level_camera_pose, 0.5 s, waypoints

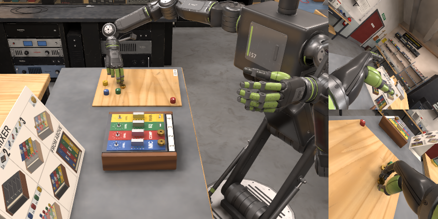R -196 755 1385, 2 100 0, 22 -1 -98, 19, tips 15 29 125, 24 63 126, 6 63 126, -10 40 66, -22 39 59. L 194 363 678, -95 -9 29, 28 13 95, 96, tips 15 12 123, 21 -106 124, 4 -106 125, -13 -107 122, -28 -104 102. Base. Camera 782, 1 55 83, 100 -2 0
R451689596502600500522499402019t500500500i500500500m500500500r500500500l500500500 L549591419405491529528513595096t500500500i500500500m500500500r500500500l500500500 B500500500

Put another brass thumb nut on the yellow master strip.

R451680596502600500521499402002t501515495i499492498m500493497r500500495l502501495
